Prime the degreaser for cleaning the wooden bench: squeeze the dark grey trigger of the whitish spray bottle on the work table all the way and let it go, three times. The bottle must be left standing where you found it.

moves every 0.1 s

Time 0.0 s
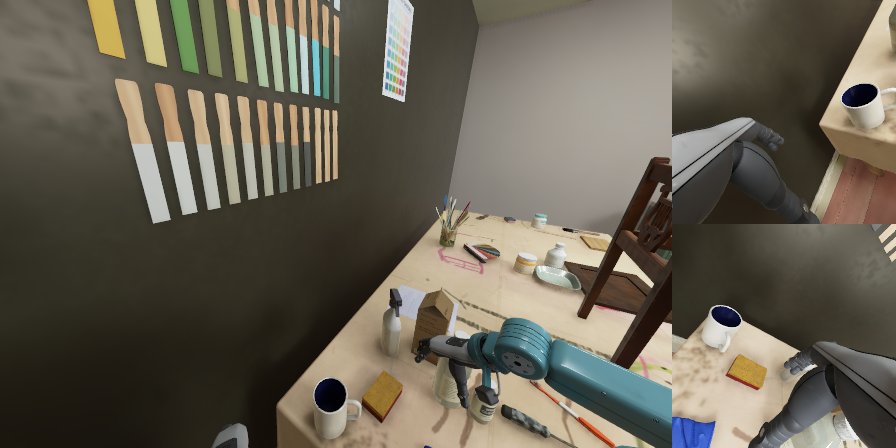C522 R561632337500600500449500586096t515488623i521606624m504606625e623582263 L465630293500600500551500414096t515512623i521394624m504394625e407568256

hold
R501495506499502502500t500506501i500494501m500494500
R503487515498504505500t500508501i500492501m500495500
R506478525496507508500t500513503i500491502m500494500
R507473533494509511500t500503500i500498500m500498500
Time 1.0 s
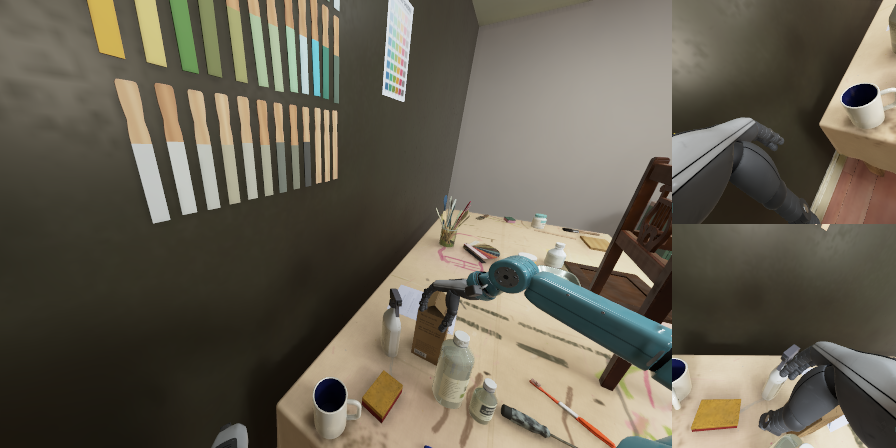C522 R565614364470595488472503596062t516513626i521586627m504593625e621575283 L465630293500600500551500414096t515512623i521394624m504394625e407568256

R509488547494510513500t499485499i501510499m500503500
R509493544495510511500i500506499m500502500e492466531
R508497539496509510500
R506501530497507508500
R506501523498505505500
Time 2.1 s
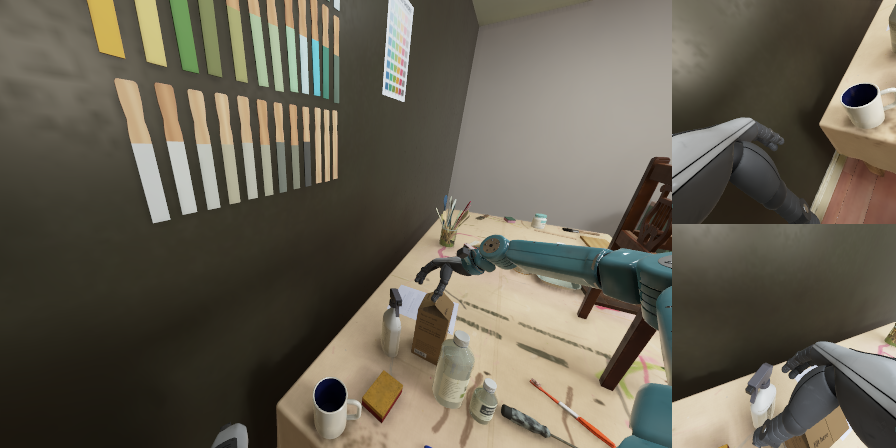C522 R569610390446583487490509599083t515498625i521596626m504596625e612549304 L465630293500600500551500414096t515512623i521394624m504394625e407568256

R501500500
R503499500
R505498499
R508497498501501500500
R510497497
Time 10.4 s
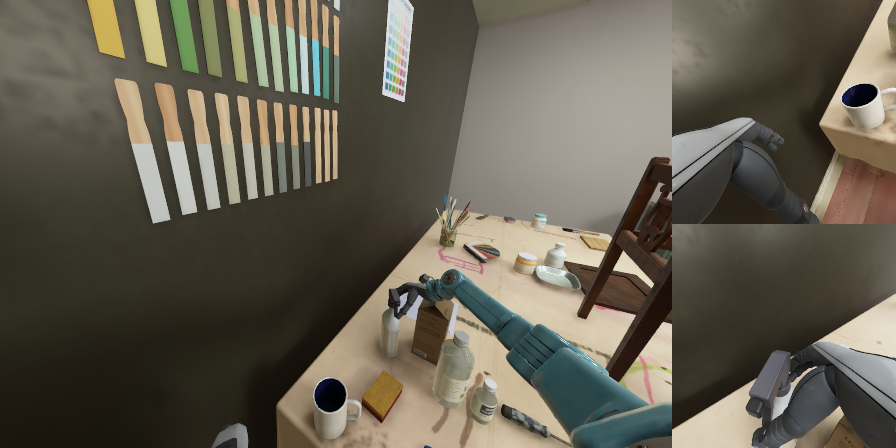C522 R551639402433574488500516599066t515503625i521584625m504584626e588589313 L465630293500600500551500414096t515512623i521394624m504394625e407569256

Rt500528500i500492500
Rt501534496i500487500
Rt501533495i500486499m499494499
Rt501532494m499491498
Rt502532493m499489497
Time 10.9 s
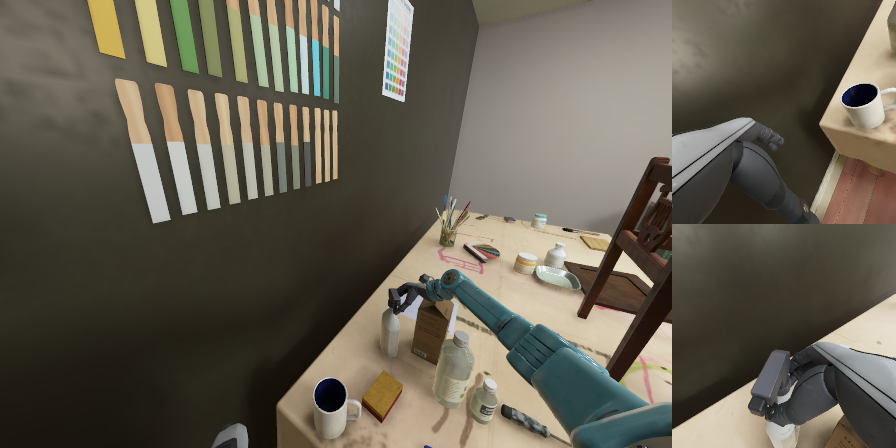C522 R551639402433574488500516599041t513524626i522583626m504579626e588589313 L465630293500600500551500414096t515512623i521394624m504394625e407569256

R500501500t503529493m500487496
Rt504526494m501485496
hold
hold
Rt502483499i500512500m499516500
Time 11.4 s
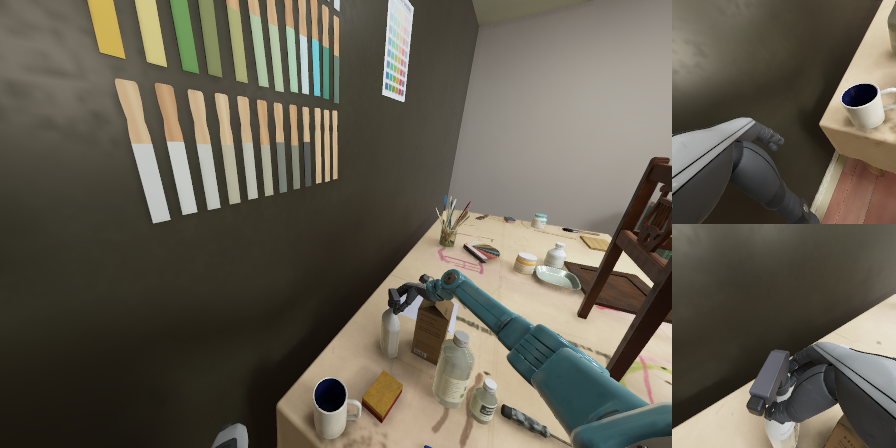C522 R552639402433574488500516599041t514524627i522582626m503578626e588589313 L465630293500600500551500414096t515512623i521394624m504394625e407569257

Rt505469497i500515499m499519501
Rt511465496i499519498m499521501
Rt510466492i500513498m499513499
Rt500481495i499501500m501502499
Rt492493497i499494501m501496499
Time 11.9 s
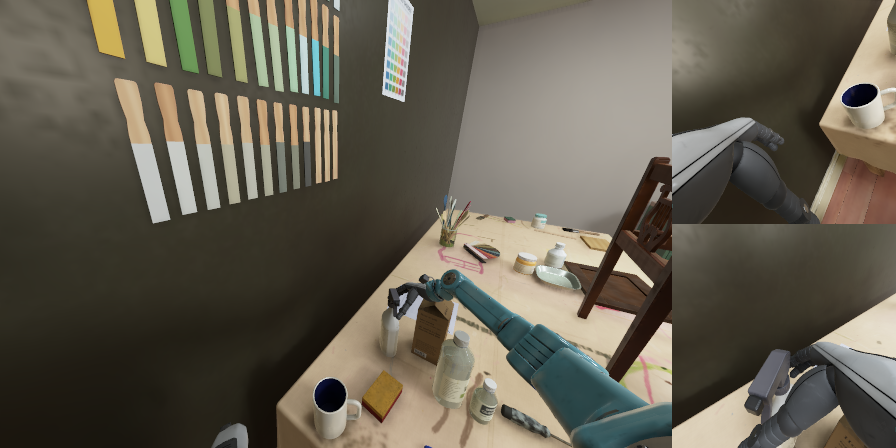C522 R551639402433574488500516599096t523480620i522601625m503599626e588589313 L465630293500600500551500414096t515512623i521394624m504394625e407569256

Rt491503501i499492501
Rt495506502m501497500
Rt498506502
hold
hold
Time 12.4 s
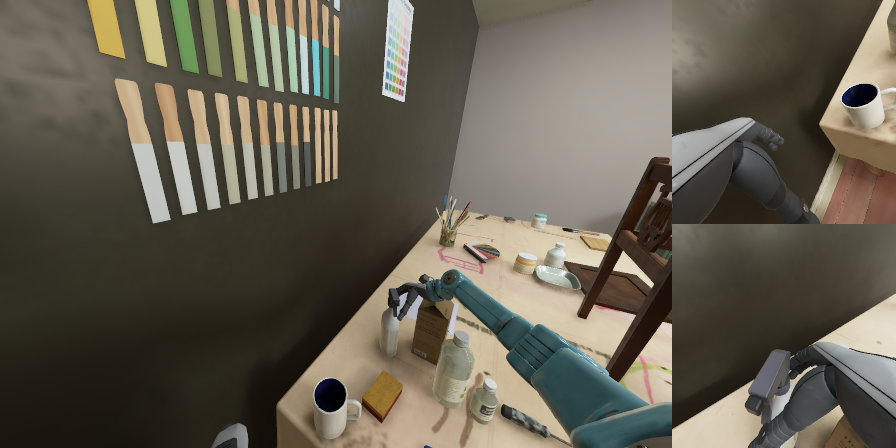C522 R551639402433574488500516599094t515487622i521595625m504595625e588589313 L465630293500600500551500414096t515512623i521394624m504394625e407569256

Rt500494498i500493500m500493500
Rt500504502i500483501m500483500
Rt499516502i500484500m500483500
Rt498529505i500489500
Rt499537502i500501499
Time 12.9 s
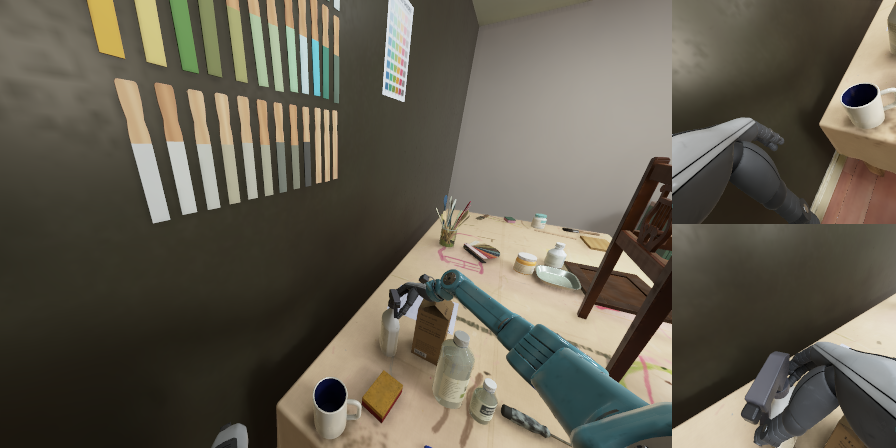C522 R551639402433574488500516599060t514504626i521580626m504578626e588589313 L465630293500600500551500414096t515512623i521394624m504394625e407569256

Rt501533499i500494499
Rt501535497i500489499m500498500
Rt500534495i500482498m500493498
Rt501532494m500489497
Rt502532493m500485496
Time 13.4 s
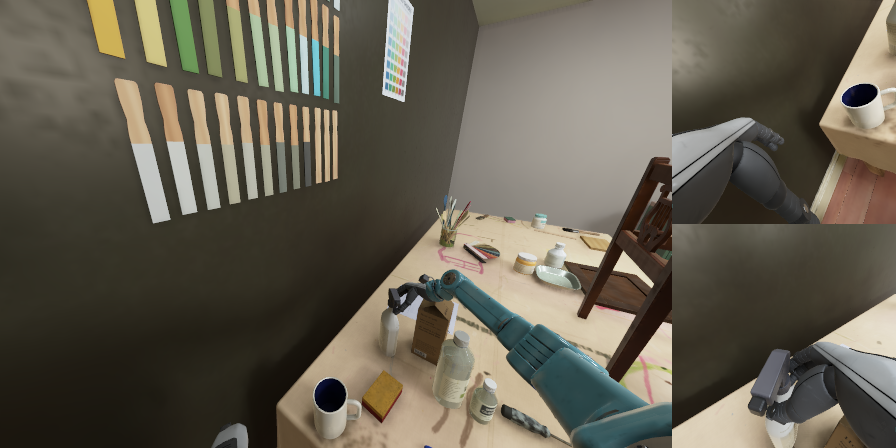C522 R551639402433574488500516599041t512526626i522584626m504580626e588590313 L465630293500600500551500414096t515512623i521394624m504394625e407569256

Rt504528493m501483495
Rt505526494m501482495
Rt502497500i500508500m500508500
Rt505477498i500514499m499518500
Rt510463496i499517498m499521500
